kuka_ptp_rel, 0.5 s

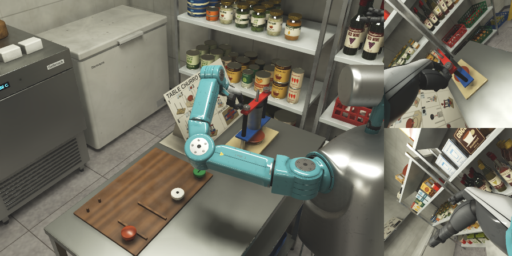R joints 93 43 -7 127 35 -106 120, 499 -316 547, 86 50 3, 50 -86 -2, 96, tips 15 -12 123, 21 106 124, 4 106 125. L joints 100 49 -59 91 103 -85 -22, 546 215 232, 0 0 -100, -41 91 0, 0, tips 33 -78 95, 23 -102 124, 6 -41 64. Torso joints 211. Base. Camera -437 817 991, 74 -33 -59, -41 -91 0

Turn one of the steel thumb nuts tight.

R: PTP_REL {A1 0.13, A2 0.05, A3 0.11, A4 0.09, A5 0.14, A6 -0.16, A7 0.01}
L: PTP_REL {A1 0.86, A2 -1.72, A3 -1.07, A4 -0.65, A5 -0.52, A6 0.70, A7 0.97}
L: SET_index({index_x 5.6, index_y -5.7, index_z -1.9})
